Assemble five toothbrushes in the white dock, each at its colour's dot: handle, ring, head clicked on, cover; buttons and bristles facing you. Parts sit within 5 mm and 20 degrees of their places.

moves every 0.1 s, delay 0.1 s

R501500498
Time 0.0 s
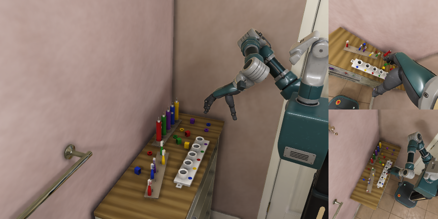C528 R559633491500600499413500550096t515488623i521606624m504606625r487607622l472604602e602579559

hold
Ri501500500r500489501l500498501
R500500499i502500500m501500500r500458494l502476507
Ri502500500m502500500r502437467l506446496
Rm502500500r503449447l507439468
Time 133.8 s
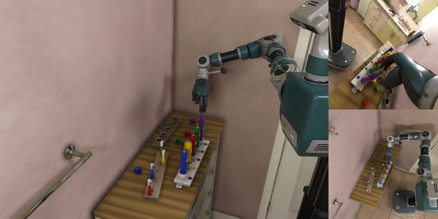C528 R551656554497600495485495401029t514525624i524570625m506570625r490541560l478540554e629586569

R473475469500499499500t501499500r500499505l501499504
R465489462501499499500r500500502l500500504
R461501457r500500501l500500502
R461508457r500500501
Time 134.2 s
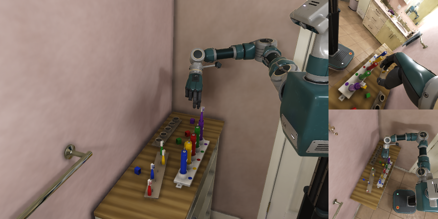C528 R540647541498600496485496401032t515524624i524570626m506570625r490540565l479539559e623591570

R463514458501500500500
R464519460
R466524461501499500500
R467527462
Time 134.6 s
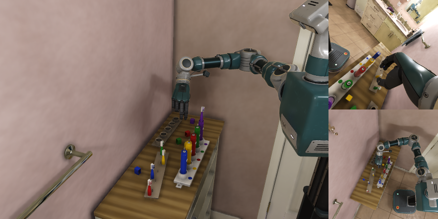C528 R524654525499600497486497401032t515524624i524570626m506570625r490540566l479539559e606603569

R467528462
R468528462501500500500
R468528462
R467528463e461521478
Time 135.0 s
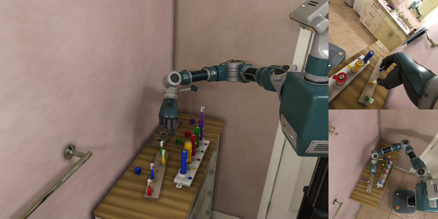C528 R512664512500600498486498401032t515524624i524570626m506570625r490540566l479539559e589614563

R467528463501499501500e461519475
R468528463e463519473
R471529466e467519472
R475527472501500500500
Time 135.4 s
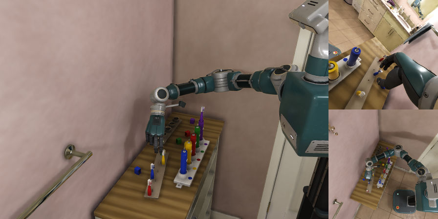C528 R497677495500600499487499401032t515524624i524570626m506570625r490540566l479539559e573623553

R484522481
R493516489
R499508496
hold
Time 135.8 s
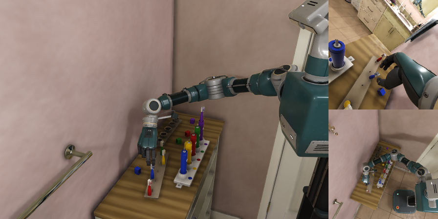C528 R491686488500600500488500401032t515524624i524570626m506570625r490540566l479539559e565628545

hold
hold
R501504499
R501510499
R501519499
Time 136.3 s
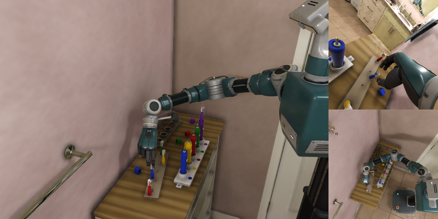C528 R491687488500600500487500401032t515524624i524570626m506570625r490540566l479539559e565629544

R501525499
R502529498501500500500
R501527499
R502522499
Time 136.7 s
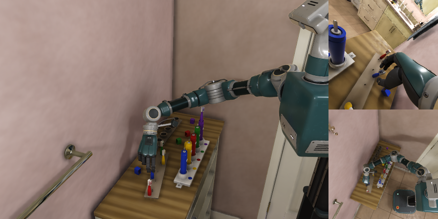C528 R491696488500600500487500401032t515524624i524570626m506570625r490540566l479539559e565633542

R501514499
R501507499
hold
hold
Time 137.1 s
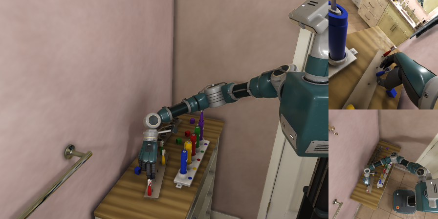C528 R491703488500600500487500401032t515524624i524570626m506570625r490540566l479539559e565636540

hold
Rt500505500i500494500m500495500
hold
Ri500494500m500495500
Rt500504500i500494500m500495500
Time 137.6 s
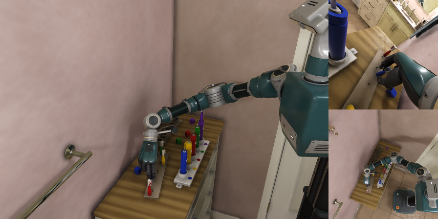C528 R491703488500600500487500401024t515527624i524566626m506567625r490540566l479539559e565636540

Rt500504500i500494500m500495500
Ri500494500m500494500
Rt500504500i499493500m500494500
Rt500504500i499493500m500494500
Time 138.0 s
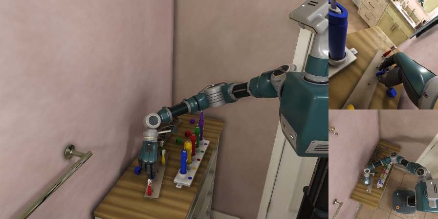C528 R491703488500600500487500401012t515532624i524558626m506560626r490540566l479539559e565636540

Rt500504500i500493499m500494499
Rt500501500i500497499m500499500
Rt500509497i499495498m500497498r500500499l500500499
Rt501517494i498493497m499494496r500500497l501500497
